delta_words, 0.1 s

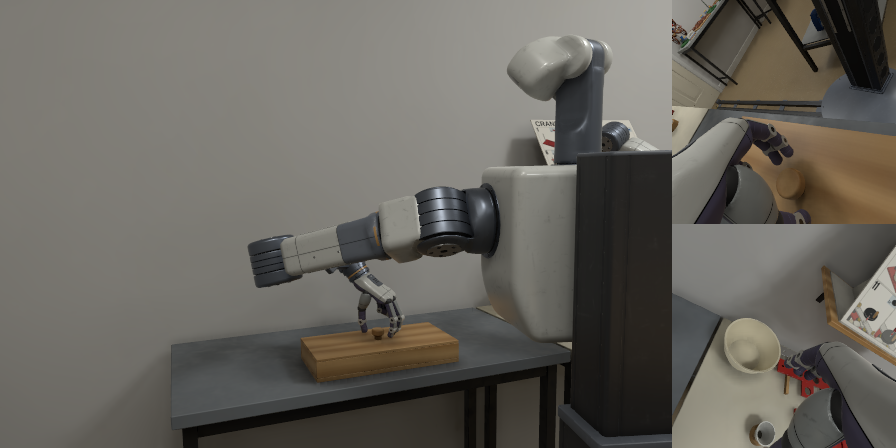R 653 140 1361, 0 100 0, -6 0 100, 96, tips 15 -12 123, 21 106 124, 4 106 125, -13 107 122, -28 104 102. L 96 400 1222, 0 100 1, -90 0 44, 56, tips 16 -10 124, 27 -81 125, 9 -81 125, -10 -41 59, -22 -41 53. Base. Camera 1281, 0 11 99, 100 3 0

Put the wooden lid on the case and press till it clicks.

R right 0 L up 23 open 15t499506500i498492500m498490500r500501505l501503504 B500500500
